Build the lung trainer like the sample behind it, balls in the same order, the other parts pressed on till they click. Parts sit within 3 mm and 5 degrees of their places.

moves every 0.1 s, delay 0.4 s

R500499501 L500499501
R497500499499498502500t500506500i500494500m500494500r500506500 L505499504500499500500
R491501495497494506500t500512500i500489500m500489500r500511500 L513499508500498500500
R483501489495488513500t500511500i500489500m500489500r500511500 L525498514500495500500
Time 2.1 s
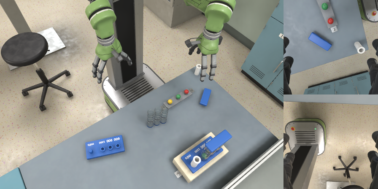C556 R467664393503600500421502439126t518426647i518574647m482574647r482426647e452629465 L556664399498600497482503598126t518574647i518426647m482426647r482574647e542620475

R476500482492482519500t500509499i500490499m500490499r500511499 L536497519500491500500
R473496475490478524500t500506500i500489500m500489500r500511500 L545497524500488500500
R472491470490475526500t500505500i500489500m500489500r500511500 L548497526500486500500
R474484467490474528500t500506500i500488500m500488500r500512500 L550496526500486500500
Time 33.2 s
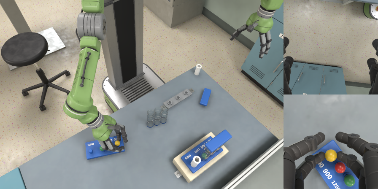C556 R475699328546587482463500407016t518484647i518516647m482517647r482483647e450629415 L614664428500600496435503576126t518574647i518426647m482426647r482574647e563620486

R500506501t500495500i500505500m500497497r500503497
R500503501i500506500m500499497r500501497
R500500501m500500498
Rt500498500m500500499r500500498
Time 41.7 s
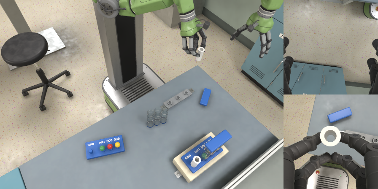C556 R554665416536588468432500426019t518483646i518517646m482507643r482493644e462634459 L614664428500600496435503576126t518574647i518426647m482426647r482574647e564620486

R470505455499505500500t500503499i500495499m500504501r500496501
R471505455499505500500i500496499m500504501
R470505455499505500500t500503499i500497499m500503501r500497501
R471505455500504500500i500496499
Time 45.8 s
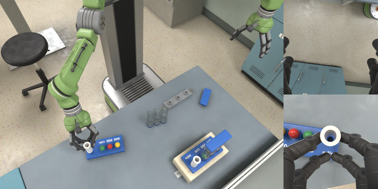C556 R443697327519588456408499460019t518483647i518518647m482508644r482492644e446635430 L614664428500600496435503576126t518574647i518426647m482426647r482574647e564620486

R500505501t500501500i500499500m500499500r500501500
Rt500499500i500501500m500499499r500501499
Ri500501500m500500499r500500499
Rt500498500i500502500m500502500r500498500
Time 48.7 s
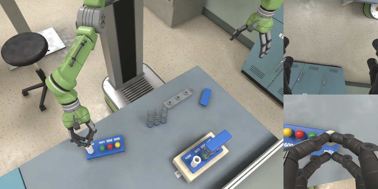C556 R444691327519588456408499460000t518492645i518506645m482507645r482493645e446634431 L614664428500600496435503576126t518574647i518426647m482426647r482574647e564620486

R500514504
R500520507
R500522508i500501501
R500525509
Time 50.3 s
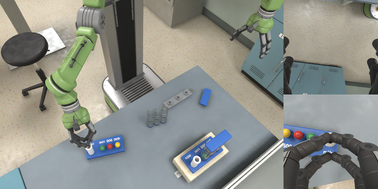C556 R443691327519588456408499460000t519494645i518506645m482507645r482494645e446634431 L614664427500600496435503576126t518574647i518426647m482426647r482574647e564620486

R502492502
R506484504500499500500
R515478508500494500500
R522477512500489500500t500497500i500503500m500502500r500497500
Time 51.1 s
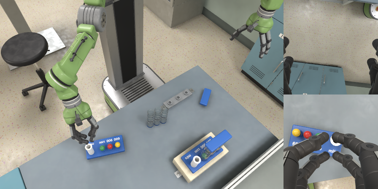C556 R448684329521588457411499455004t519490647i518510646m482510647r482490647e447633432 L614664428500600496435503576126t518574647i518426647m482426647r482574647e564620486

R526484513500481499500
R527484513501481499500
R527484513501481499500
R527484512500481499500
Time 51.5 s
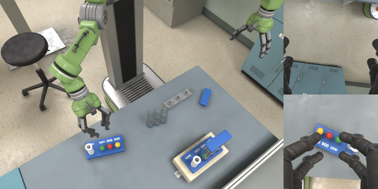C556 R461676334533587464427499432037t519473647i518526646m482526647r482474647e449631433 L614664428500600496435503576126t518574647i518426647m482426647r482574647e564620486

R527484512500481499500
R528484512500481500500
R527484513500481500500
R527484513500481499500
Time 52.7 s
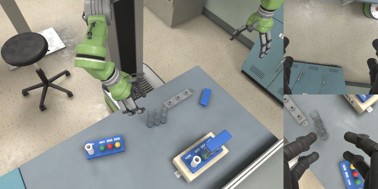C556 R495657350549587499498500400042t519471647i518529646m482529647r482471647e456622426 L614664428500600496435503576126t518574647i518426647m482426647r482574647e564620486

R521494511500489499500
R514500508500495500500
R507502505
hold
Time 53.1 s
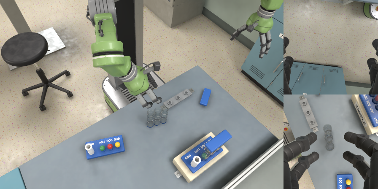C556 R507651355548587512525500403042t519471647i518529646m482529647r482471647e460617421 L614664428500600496435503576126t518574647i518426647m482426647r482574647e564620486

hold
hold
hold
R499500501
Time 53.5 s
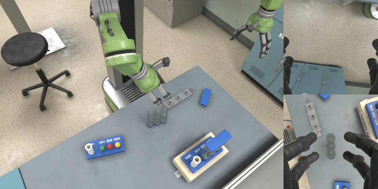C556 R512651358547587516532500405042t519471647i518529646m482529647r482471647e463616420 L614664428500600496435503576126t518574647i518426647m482426647r482574647e563620486

R499504501e500505498 L500503501e501503499
R499510501e500512498 L500510501e501510499
R500517501e501518498 L499518502e501519499
R500523501e501523498 L499524501e501524499
R500528501e500526499 L500528501e500526499
R500526501e500525499 L500526501e501524499
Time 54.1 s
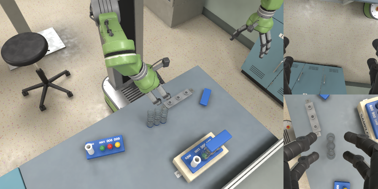C556 R512652357547587516532500405042t519471647i518529646m482529647r482471647e463617420 L614664428500600496435503576126t518574647i518426647m482426647r482574647e564621486

R499524501e500523499 L500523501e501523499
R499521502e500522498 L499521501e501522499
R499522502e500523498 L499521501e501522499
R500522501e501523498 L499521501e501522499
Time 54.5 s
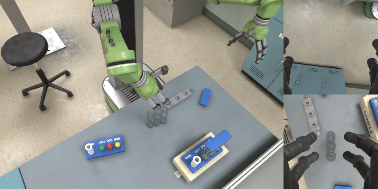C556 R512662357547587516532500405042t519471647i518529646m482529647r482471647e463626420 L614674428500600496435503576126t518574647i518426647m482426647r482574647e563630486

R500520501e501522498 L500520501e501522499
R500515501e501519498 L500516501e501519498
R500508501e500511498 L500508501e501511499
hold
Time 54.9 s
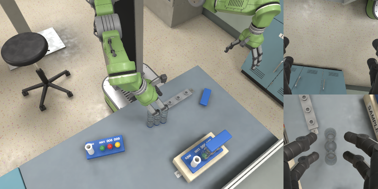C556 R512673358547587516532500405042t519471647i518529646m482529647r482471647e463639420 L614686428500600496435503576126t518574647i518426647m482426647r482574647e563642486

hold
hold
hold
R499501501
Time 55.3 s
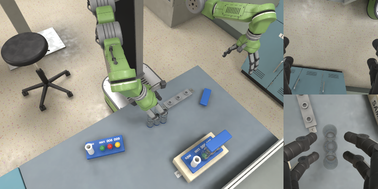C556 R512679357547587516532500405042t519471647i518529646m482529647r482471647e463644420 L614691428500600496435503576126t518574647i518426647m482426647r482574647e564648486

R499508501
R500516502
R500525502500500499500
R500530502
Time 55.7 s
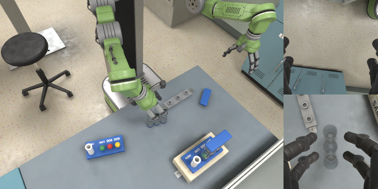C556 R512679357547587516532500405042t519471647i518529646m482529647r482471647e463644420 L614691428500600496435503576126t518574647i518426647m482426647r482574647e564648486

R499525501
R499516501500500500500t500503500i500498500m500497500r500503500
R499508501t500509500i500492500m500491500r500509500
Rt500512500i500488500m500488500r500512500
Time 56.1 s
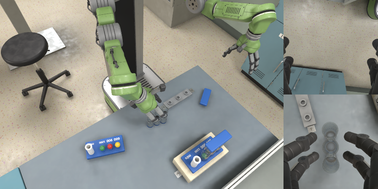C556 R512685358547587516532500405042t519471647i518529646m482529647r482471647e463647421 L614691428500600496435503576126t518574647i518426647m482426647r482574647e564648486

Rt500507500i500488500m500489500r500511500
Rt500505500i500495500m500494500r500506500
Rt500501500r500502500
Rt500509497i500491496m500489496r500511496
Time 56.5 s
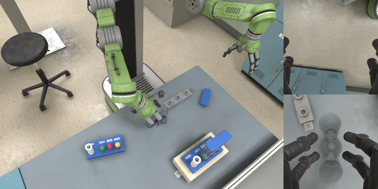C556 R512693358548586516532500405037t519474647i518527646m482526647r482474647e463650422 L614691428500600496435503576126t518574647i518426647m482426647r482574647e564648486

R500500501t500515494i500480492m500479491r500521491
Rt500518492i500476489m500475488r500525488
Rt500498501i500501501m500501500r500499500
R498496500i500501502r500498501
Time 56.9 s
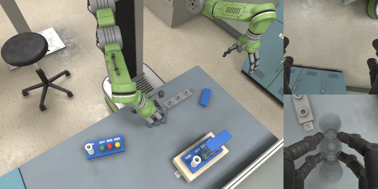C556 R512693358548586516532500405019t519483647i518518646m482517647r482483647e463650422 L614691428500600496435503576126t518574647i518426647m482426647r482574647e564648486

R494490499t500497502
R486482494t500498501m500501500
R474477488500501500500
R465477481500502500500t500501499i500499499
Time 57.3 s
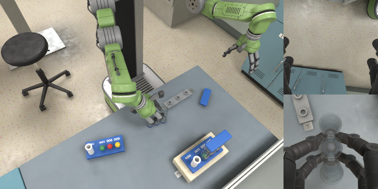C556 R512693358548586516532500405013t519487646i518515646m482515646r482486646e463650422 L614691428500600496435503576126t518574647i518426647m482426647r482574647e564648486

R459481477500502500500m500499500r500501499
R456485473500502500500e485486478
R455489472500503501500r500501500e484487476
R455492471500503501500e483486475
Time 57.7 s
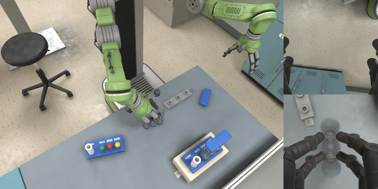C556 R506687355548586516531500405018t519483647i518516647m482516647r482483647e461647420 L614691428500600496435503576126t518574647i518426647m482426647r482574647e564648486

R455492471499503501500e482484474
R455494472499503501500
R458496474
R466499479499502500500
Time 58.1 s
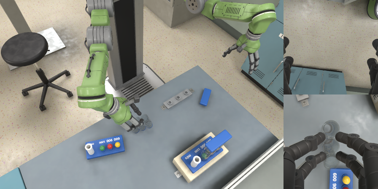C556 R488681344549586514528500404015t519485646i518515646m482516647r482484646e455640411 L614691428500600496435503576126t518574647i518426647m482426647r482574647e564648486

R478504487
R490506494
R497502499
hold
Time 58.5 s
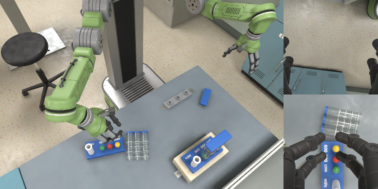C556 R470679331549586513524500403015t519485646i518515646m482516647r482484647e446633400 L614691428500600496435503576126t518574647i518426647m482426647r482574647e564648486

hold
hold
hold
R505502500501505502500t500497500i500503500m500502500r500498500
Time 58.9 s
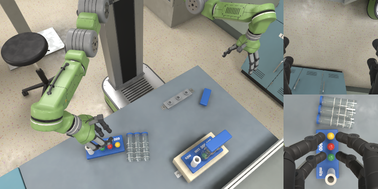C556 R463681327549586512523500403015t519485646i518515646m482516647r482484647e443631396 L614691428500600496435503576126t518574647i518426647m482426647r482574647e564648486

R509505499502510503500t500492500i500508500m500508500r500492500
R512505499503515503500t500487500i500514500m500513500r500487500
R512504499503517504500t500484500i500517500m500517500r500483500
R511504499503518505500t500482500i500519500m500519500r500481500
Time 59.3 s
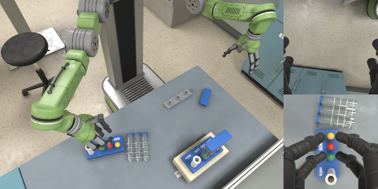C556 R464681327549587511523500403015t519485646i518515646m482516647r482484647e443632396 L614691428500600496435503576126t518574647i518426647m482426647r482574647e564648486

R510505499503518505500t500482500i500519500m500519500r500481500
R511505498503517504500t500482500i500519500m500519500r500481500
R511505498503517504500t500482500i500519500m500519500r500481499
R511505499503518505500t500484500i500517500m500517500r500482499
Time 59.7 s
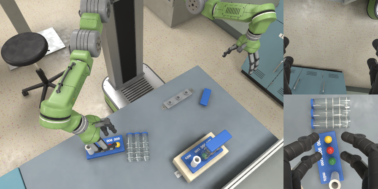C556 R468683325546589506504504400039t519472646i518527647m482527647r482473647e446634399 L614691428500600496435503576126t518574647i518426647m482426647r482574647e564648486

R511505499503518505500
R511505499503518504500
R512504498503518504500r500498500
R512505499503518505500
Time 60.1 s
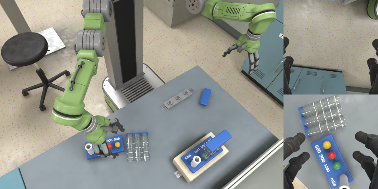C556 R472686324541591499478509403084t519450647i518550647m482549647r482451647e450637402 L614691428500600496435503576126t518574647i518426647m482426647r482574647e564648486

R511505498503517505500
R511505498503517505500
R511505498503518504500
R511505498502518504500
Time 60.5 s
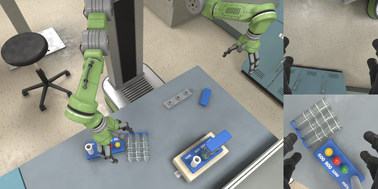C556 R476688323534594494452511413105t519439647i518560647m482560647r482439646e454638403 L614691428500600496435503576126t518574647i518426647m482426647r482574647e564648486

R510504498502517505500
R511505499503517505500
R511506499503518504500
R511506498503518504500
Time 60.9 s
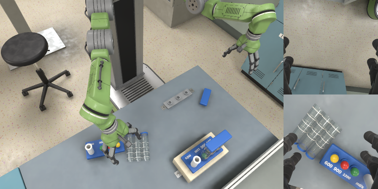C556 R481691321525596491431511429106t519439647i518561647m482560647r482439647e458638404 L614691428500600496435503576126t518574647i518426647m482426647r482574647e564648486

R511505498503518505500
R510505498503517505500
R510506498503517505500
R509506498503518504500
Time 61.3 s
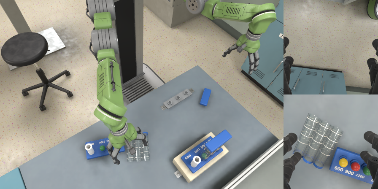C556 R485694320516598490414509449106t519439647i518561647m482560647r482439647e462637403 L614691428500600496435503576126t518574647i518426647m482426647r482574647e564648486

R509506498503517504500
R508509499502513503500
R507510499501508502500
hold
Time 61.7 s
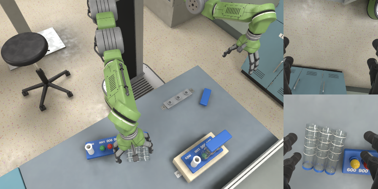C556 R489697318507599492404504474106t519439647i518561647m482560647r482439647e467633399 L614691428500600496435503576126t518574647i518426647m482426647r482574647e564648486

R500500501
hold
hold
R500499502
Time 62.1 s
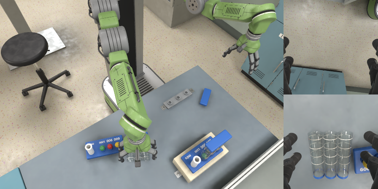C556 R493701317501600495400501493106t519439647i518561647m482560647r482439647e471629395 L614691428500600496435503576126t518574647i518426647m482426647r482574647e564648486

hold
hold
R500499502
hold
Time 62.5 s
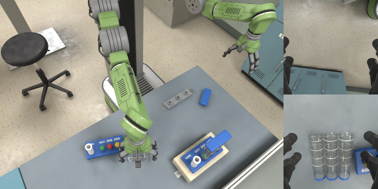C556 R493701317501600495400500494106t519439647i518561647m482560647r482439647e472629394 L614691428500600496435503576126t518574647i518426647m482426647r482574647e564648486

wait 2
R499504502
R499509501
R499514501
R499515501
R499512502499500501500
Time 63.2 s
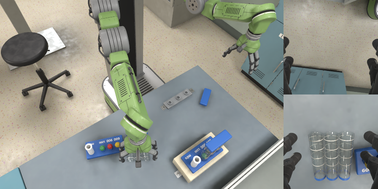C556 R493702317501600495400500493106t519439647i518561647m482560647r482439647e472629395 L614691428500600496435503576126t518574647i518426647m482426647r482574647e564648486

R499507502t500504500i500498500m500498500r500503500
R499504503t500506500i500493500m500493500r500509500
R500501502i500489500m500489500r500511500
Rt500507500i500496500m500496500r500505500
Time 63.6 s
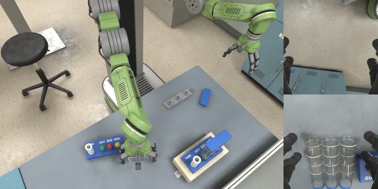C556 R493708317501600495400500493106t519439647i518561647m482560647r482439647e472630394 L614691428500600496435503576126t518574647i518426647m482426647r482574647e564648486

Rt500501500i500496500m500496500r500505500
Rt500501500i500497500m500501500r500501500
Rt500501500
Rt500503500
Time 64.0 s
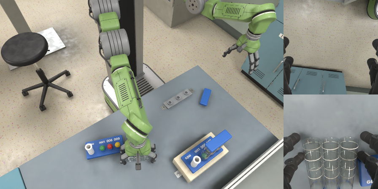C556 R493710317500600494400500494092t519445647i518553647m482553647r482447646e472631394 L614691428500600496435503576126t518574647i518426647m482426647r482574647e564648486

R499499502t500501500i500497500m500496500r500504500
Rt500506500i500489500m500487500r500513500
Rt500513500i500479499m500477499r500523499
Rt500517499i500474497m500472498r500530498
R499498502i500481497m500473498r500528498
Rt500502500i500497500m500481500r500520500
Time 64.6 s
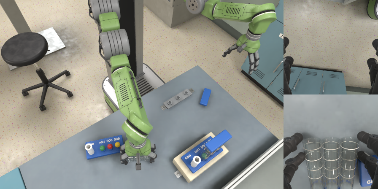C556 R493710317500600494400500494085t519449647i518549647m482553647r482448646e472631394 L614691428500600496435503576126t518574647i518426647m482426647r482574647e564648486

Rt500494501i500508502m500486500r500514500
Rt500491501i500513502m500490500r500510500
Rt500491500i500513501m500493500r500508500
R500494501t500491500i500513501m500496501r500505501
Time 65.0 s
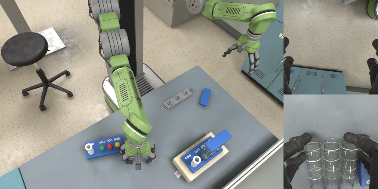C556 R493710317500600495400500494048t519463646i518527645m482552647r482450646e472631394 L614691428500600496435503576126t518574647i518426647m482426647r482574647e564648486

R500485501i500510500m500497501r500504501
R500477502498499498500t500495500i500507500r500503501
R499474503494497496500t499500500i500507499m500495500r500501500
R499475505489495494500i500506499m500494499r500502499
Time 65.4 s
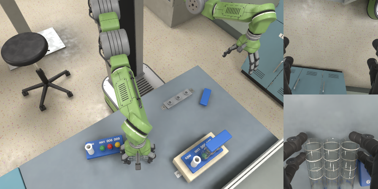C556 R493710317500600495400500494068t519455647i518538647m482553646r482449647e472631394 L614691428500600496435503576126t518574647i518426647m482426647r482574647e564648486

R500481505489495494500i500505499m500494499
R500491504494497497500m500494500
Ri500501500m500494500r500504500
Ri500499500m500494500r500505500
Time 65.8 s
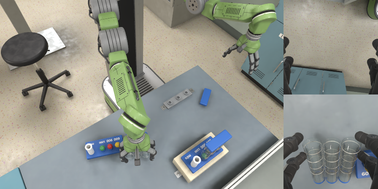C556 R493700318505599486401504489083t518450647i518548647m482553647r482448647e469635402 L614691428500600496435503576126t518574647i518426647m482426647r482574647e564648486

R500499500500500500500m500493500r500506500
R499498502r500507500
R499496505497500500500
R499494509493501500500m500493501r500508501
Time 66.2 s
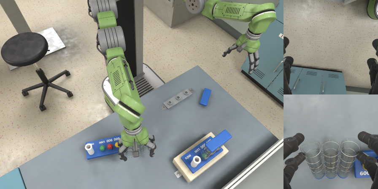C556 R493697318509598481401506487085t518451647i518551646m482552646r482447646e468637405 L614691428500600496435503576126t518574647i518426647m482426647r482574647e564648486

R499491514489502500500m500492501
R499490518486502500500r500509501
R499490521484502500500
R498491523484502500500m500491500r500510500
